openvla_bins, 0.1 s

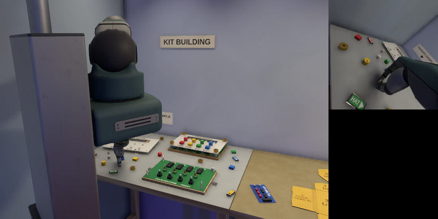R -199 236 1186, 1 97 26, -16 -26 95, 1, tips 15 35 124, 16 59 125, 7 44 73. Base. Camera 550, -1 -97 -26

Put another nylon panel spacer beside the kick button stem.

128 127 128 128 128 128 1 128 130 127 128 127 128 128 128 127 128 128 128
